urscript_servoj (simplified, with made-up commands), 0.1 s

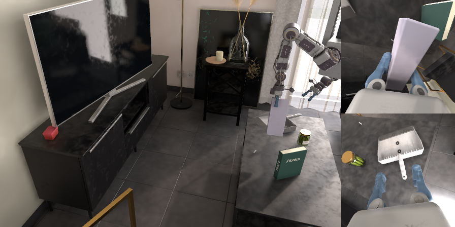R joints 132 134 -20 119 10 8 7, 157 -154 608, 46 58 -67, 78 -62 0, 58. L joints 131 17 -6 134 22 3 8, 234 341 744, -10 24 -96, -38 89 26, 29. Torso joints 371. Base. Camera -217 1998 1648, 53 -67 -52, -79 -61 -1
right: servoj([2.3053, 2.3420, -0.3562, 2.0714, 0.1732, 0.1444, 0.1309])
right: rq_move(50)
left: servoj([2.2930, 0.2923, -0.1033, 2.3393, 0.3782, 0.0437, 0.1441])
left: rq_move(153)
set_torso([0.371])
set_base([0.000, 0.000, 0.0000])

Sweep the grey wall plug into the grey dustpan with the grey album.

right: servoj([2.3076, 2.3449, -0.3567, 2.0660, 0.1749, 0.1419, 0.1290])
left: servoj([2.2913, 0.2914, -0.1012, 2.3377, 0.3799, 0.0415, 0.1456])
left: rq_move(255)
set_torso([0.347])
